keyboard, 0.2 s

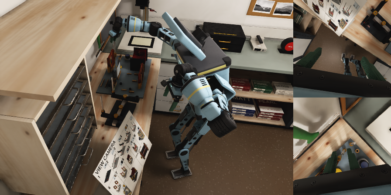R -269 965 1787, -30 93 23, 62 0 79, 28. L 146 822 862, -25 97 -5, -20 0 98, 110. Base. Camera 1175, 2 68 73, 100 -3 0

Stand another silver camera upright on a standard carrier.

-
